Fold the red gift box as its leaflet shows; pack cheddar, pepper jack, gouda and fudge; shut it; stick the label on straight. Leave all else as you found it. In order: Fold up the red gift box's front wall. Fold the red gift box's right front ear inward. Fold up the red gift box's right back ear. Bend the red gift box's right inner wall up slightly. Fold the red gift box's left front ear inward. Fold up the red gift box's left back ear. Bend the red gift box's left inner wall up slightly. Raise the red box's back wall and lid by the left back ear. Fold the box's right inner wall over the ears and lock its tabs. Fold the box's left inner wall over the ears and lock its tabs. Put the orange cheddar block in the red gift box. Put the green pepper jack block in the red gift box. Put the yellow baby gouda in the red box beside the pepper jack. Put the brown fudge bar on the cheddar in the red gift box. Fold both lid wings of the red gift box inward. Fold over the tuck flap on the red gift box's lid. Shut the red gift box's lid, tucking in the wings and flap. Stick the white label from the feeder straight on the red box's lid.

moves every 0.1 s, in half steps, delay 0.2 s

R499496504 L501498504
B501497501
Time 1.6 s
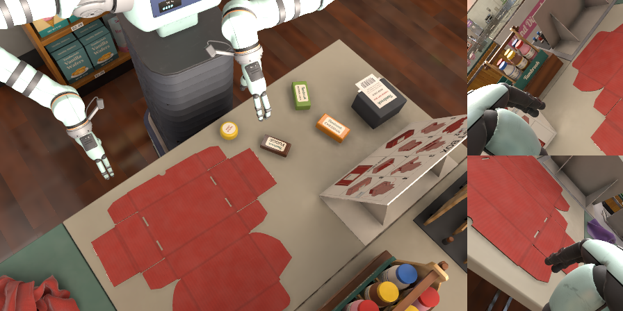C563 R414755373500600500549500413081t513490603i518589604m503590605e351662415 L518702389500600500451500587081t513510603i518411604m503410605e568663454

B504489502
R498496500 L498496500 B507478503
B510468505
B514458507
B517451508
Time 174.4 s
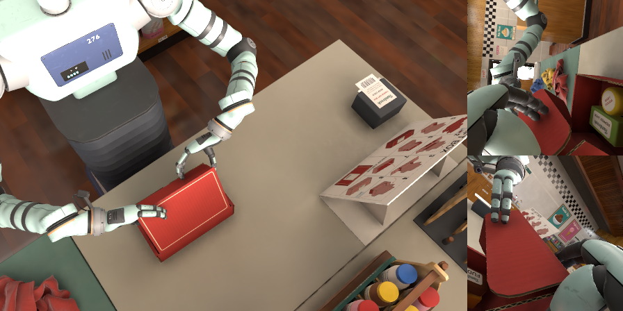C563 R455736326553584512583446511072t511496604i518581605m503581605e348737338 L483736357498578437594523525074t512505604i518419606m503418605e511732455

R491512516498494500500e496510513 L487520517502504489500t501494501m501503501
R496506509 L492510510m501503501
Rt503504500 Lt501494501m501503501
Ri500499500 Lm500503501
Lm500503501
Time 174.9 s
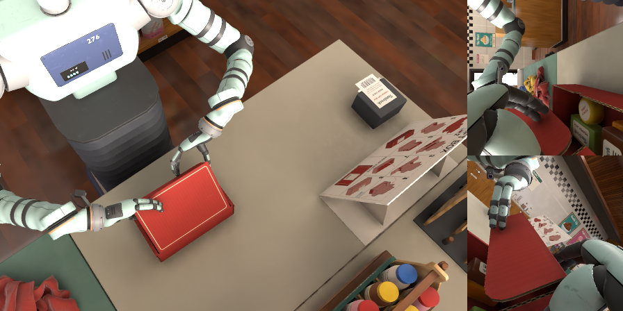C563 R452741331552584513582446518071t513497605i518581605m503581605e345739342 L479743362505578438597511522071t513503604i518419606m504418605e510734460

Rt502504501
R499502504496496501500 L498502502501498496500m500503500
R494510509491484504500i500499501 L497516507502496487500
R490518512485474509500i500499501 L496528511503496481500
R490520512482472512500t501503501 L498530513503496481500t499497501m499504500e485516509
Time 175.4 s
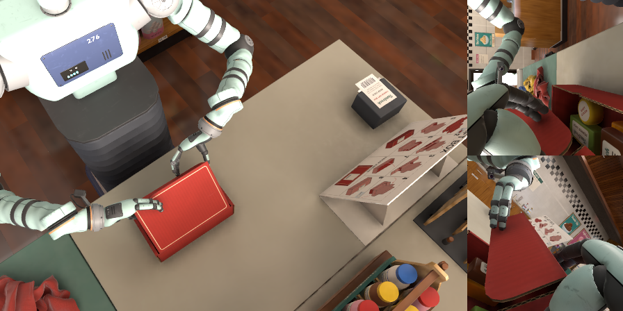C563 R452741331552585513582447520071t514498604i518581605m503581605e345739342 L479743362506578438597510522070t513501605i518419606m504419606e510734460

R490520512480472512500t500503501 L500528512501498486500
R492518512478474514500t499502500 L502526510500502488500t498499500m499505500
R494520511477476517500t498499499i502496501 L502520510498506490500
R494520511477476517500t498497499i502496501 L502514510499510492500m498505500
R496516511475478517500 L505508513497514493500t498500500
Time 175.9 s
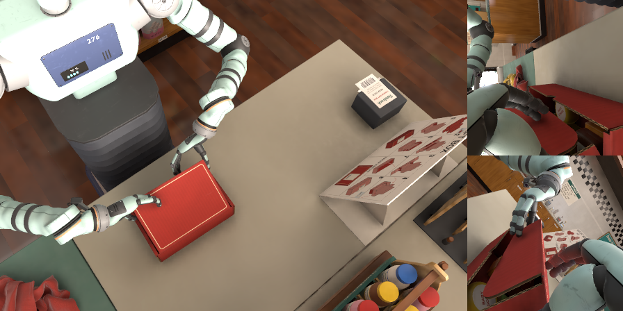C563 R449747334540591510578460548069t515501605i516583605m503581605e347734336 L479751365518577439597496523069t514500605i518419606m504418605e507737463

R498514513473482519500i503495501 L506498521497512494500t499502500
R498514513473484519500 L509490529499506496500t500503500
R498512511475488517500i504496500 L513484534
R500510508476490515500 L517482535m500498500
R499510506482494514500 L524482532m501497500
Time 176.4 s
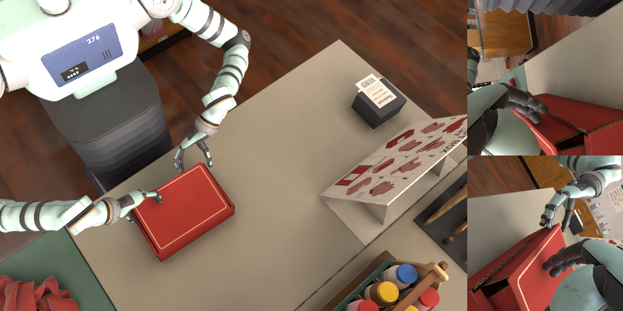C563 R448752336524597493572487568070t513498605i517580606m503581605e352728329 L481753370516575436599490514068t512501605i518419606m503422605e508735468

R499508506486496511500i501499500 L530482529
R499506504489498508500 L533482524m501498500e509482527
R498506502491498506500i500501500 L530484519
R496506503 L523488512
Ri500501500 L515492505500500500500
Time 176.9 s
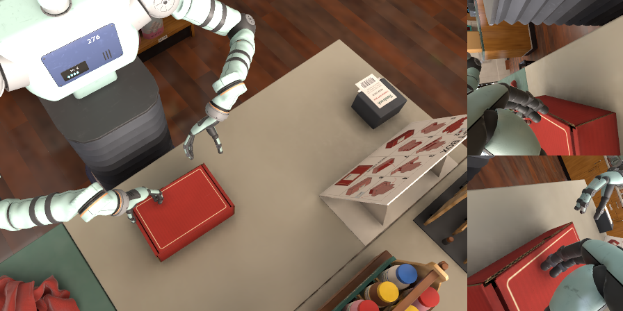C563 R448755337514597479569506572069t513498605i519579605m503581605e356725327 L488749378516575436599490514070t512502605i518419606m503420605e511729477

R498502500
Ri500502500
hold
hold
R498496500t499504500i500497500m500496500 L511496502498488509500t500498500i499502500m500504500
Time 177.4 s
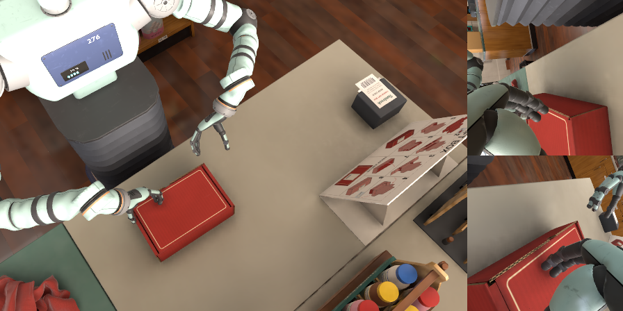C563 R447757337513596477568508573069t513498605i518579605m503581605e357726327 L492747380516575436599490514070t512502605i518419606m504419605e512727479

R500494500t499509500i500491500m500490500e505504503 L523496504493474518500t500493500i499508500m500509500
R502484498t500512500i500489500m500488500 L527496505492470522500t500490500i500510500m500512500
R503470493500502500500t500511500i500489500m500488500 L525496505492470522500i500510500m500512500
R505456483502504500500t500511500i500489500m500488500 L525496503494470520500t500492500i500510500m500512500
R497448472502508502500t500510500i500490500m500489500 L525496503494470520500t500492500i500511500m500512500
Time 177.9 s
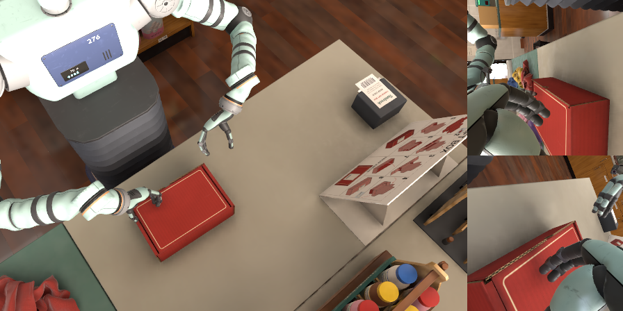C563 R448755336513596477568508573051t513507605i518571606m503571605e357726327 L497747381518575436595504531055t513495605i518427606m504429605e509729483

R464456470504516501500t500509500i500495500m500495500 L525496503494470520500t500492500i500511500m500505500
R428468475508522500500t500503500i500496500m500496500 L525494503492470520500t500492500i500506500m500505500e466524515
R406476479510526500500t500503500 L523494504492470520500t500501499m500501499
R396478479510528500500t500503499i499495499e395478516 L523494504494470520500t501490498i500509498m500506499
R394480477511528502500t500502500i500499500e393472524 L525496503494470520500t500497500i500502500m500501500
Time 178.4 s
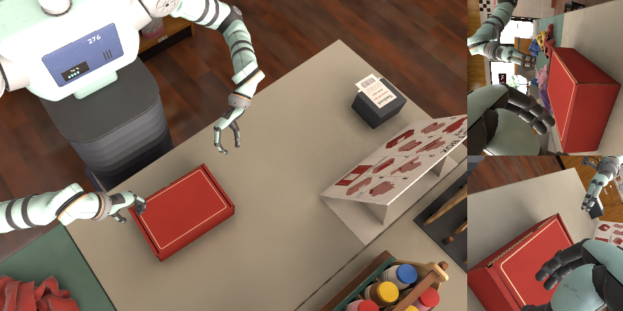C563 R438744329509597480578506563029t513518605i518560606m503560605e350718322 L505747381521574436579525556031t513484605i518441606m504441606e501734489

R396482477511528502500e392462531 L527496503492470520500t500495500
R396482477509528502500e395454538 L527496503492468520500t500493499i500503499m500502500
R396482477509526502500i500501500 L527496503494468520500t500499500i500498500m500499500
R396482479511526502500 L525496503494470520500
R394482479511528502500e412444563 L527494503494470520500
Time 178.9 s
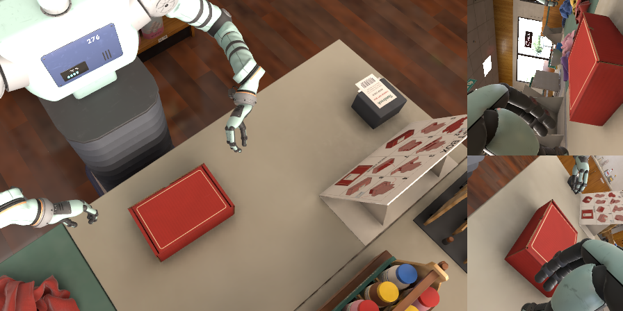C563 R409739323504599487592501540026t513520605i518558606m503558605e320709330 L512746382525575438553543573020t513478604i518445605m504444605e493739491

R394482477511528502500e425456569 L527496505494470520500t500501500i500499500
R396482477509528502500e434470573 L527496505492470520500
R401482480509526502500e446482571 L527496503492470520500
R407482481509524502500e461492562 L527496503494470520500
R428486485507518503500e474496546 L527496503494470520500
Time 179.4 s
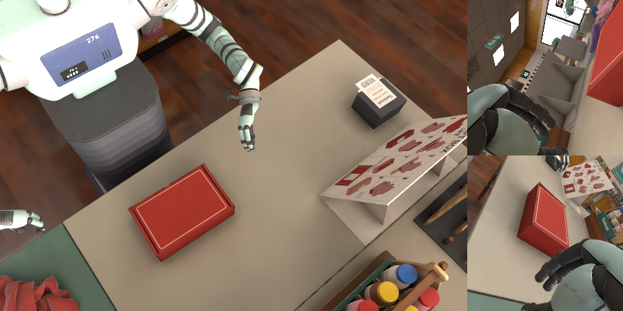C563 R381734317502600495599499515026t513520605i518559605m503558605e297696348 L520745383527576440521556580024t513479604i518443605m504442605e485744490

R453492490505512503500e485498527 L527494503494468522500
R477496496503506504500 L527494503494468522500
L527496505494470520500
L527496505493472518500
L523496504493474518500
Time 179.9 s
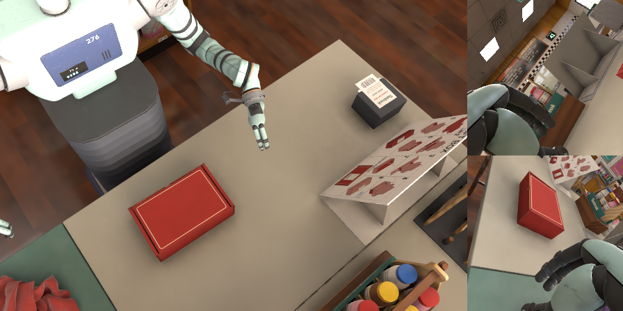C563 R367732314501600500600499503026t513520605i518559605m503558605e290695359 L528745383528578444486561578024t513479604i518443605m504442605e476751482

L517496503494480513500
L511496502498486509500
L507496503
L503496504500498500500
hold
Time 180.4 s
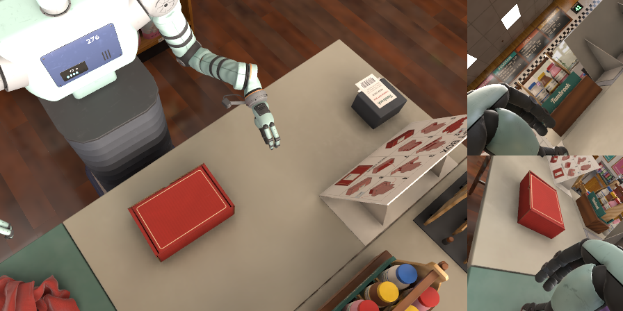C563 R367732314500600500600500503026t513520605i518559605m503558605e290695359 L533745384528579445464561570024t513479604i518443605m504442605e469755473

hold
hold
hold
R502496502
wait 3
B500502500
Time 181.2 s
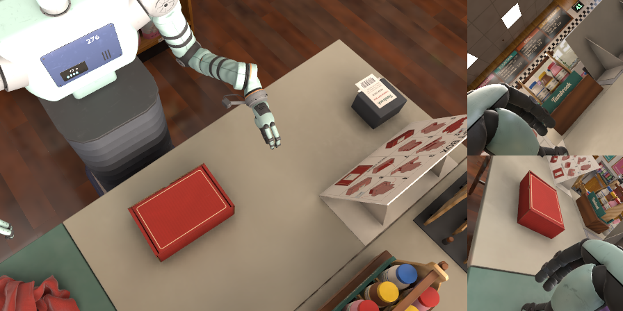C563 R367732314500600500600500503026t513520605i518559605m503558605e290695358 L533745384528579446464561570024t513479604i518443605m504442605e469755473

B498508501
B496517501
B494527501
B492536502
B490543503
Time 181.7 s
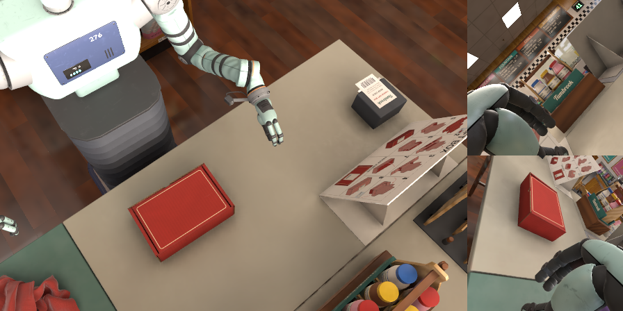C563 R370733317500600501600500503026t513520605i518559605m503558605e293695361 L536744387529579446464561570024t513479604i518443605m504442605e472755476

B489549504
B488555504
B487560504
B486563504
B486566504
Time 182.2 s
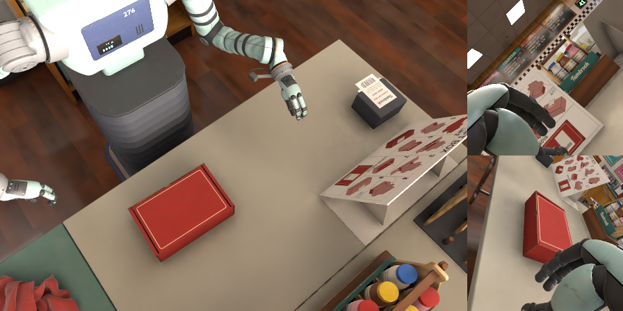C563 R390732338500600500600500504026t513520605i518559605m503558605e310695379 L555744410529579446463561570024t513479604i518443605m504442605e488755496

B485566504
B485565504
B486563504
B487560504
B488555504
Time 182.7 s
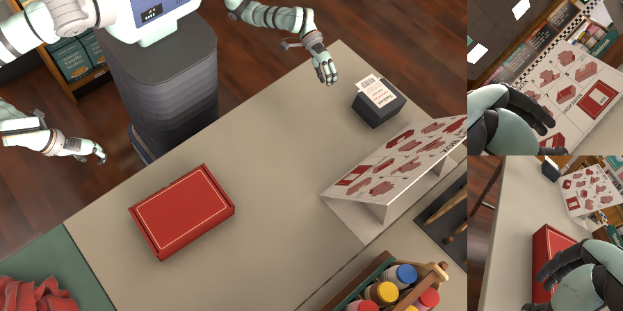C563 R416732366500600500600500506026t513520605i518559605m503558605e335695406 L580745441530579446462561569024t513479604i518443605m504442605e511755526

B489549503
B490543502
B492535502
B494527502
B496518501
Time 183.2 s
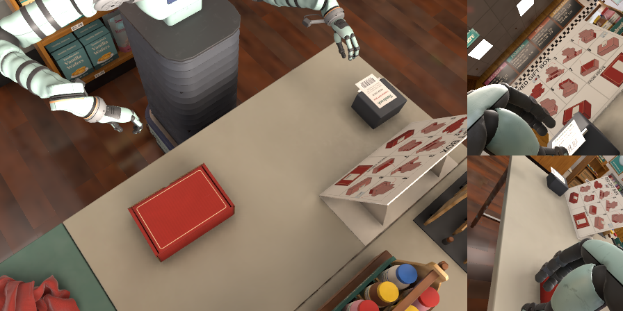C563 R436732388500600500600500507026t513520605i518559605m503558605e355695428 L598745465530579447461561568024t513479604i518443605m504442605e529755549

B499508501
hold
hold
hold
hold
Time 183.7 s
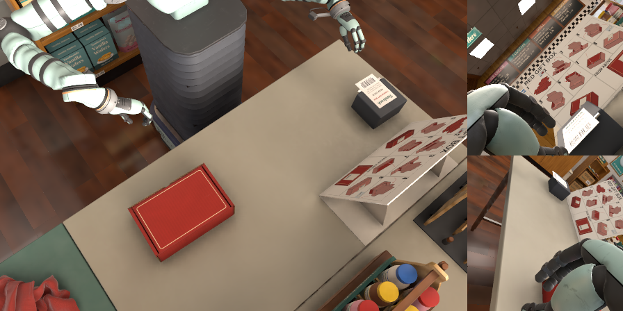C563 R440732393500600500600500507026t513520605i518559605m503558605e361695434 L602745470531579447460561568024t513479604i518443605m504442605e534755556

hold
Le511496514
Le545478555
Le575456586
Le585440586
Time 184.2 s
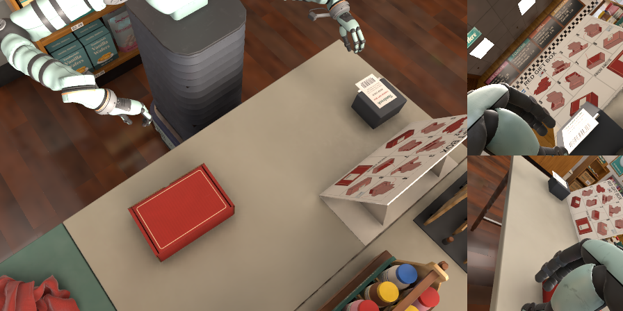C563 R440732393500600500600500507026t513520605i518559605m503558605e361695434 L602745470531579447460561568024t513479604i518443605m504442605e535754558

Le583432572
Le580428556
Le574426545
Le569426532
Le565424522
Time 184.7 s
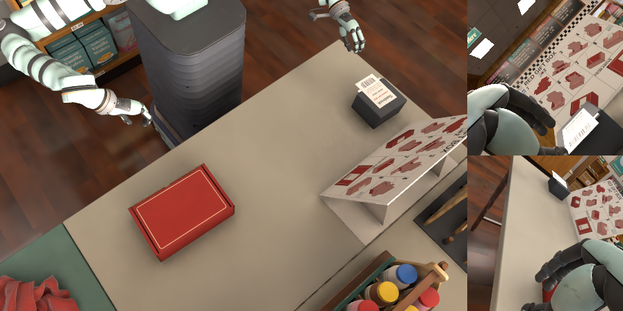C563 R440732393500600500600500507026t513520605i518559605m503558605e361695434 L602745470531579447460561568024t513479604i518443605m504442605e556739577

Le561422513
Le558420505
Le555420498
Le553418490
Le550416483
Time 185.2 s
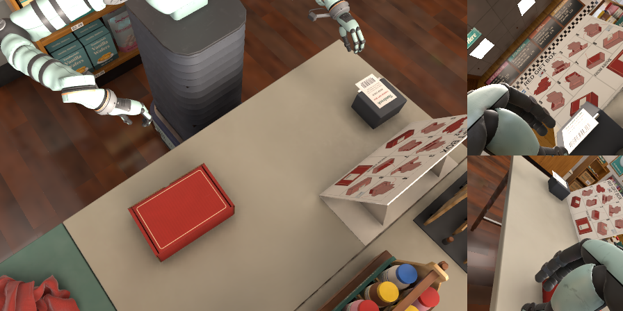C563 R440732393500600500600500507026t513520605i518559605m503558605e361695434 L602745470531579447461561568024t513479604i518443605m504442605e574718583

L498496500e546418475
L498496502e531440480
hold
hold
hold
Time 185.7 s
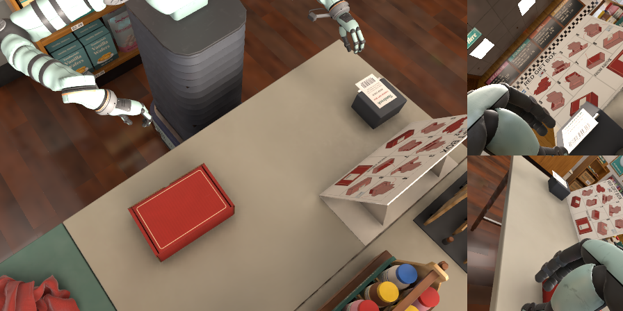C563 R440732393500600500600500507026t513520605i518559605m503558605e361695434 L602745470531579447461562568024t513479604i518443605m504442605e586698578

hold
L503514493486496492500
L506532489475494484500
L508538488472492481500
L506540489470492481500e451600489
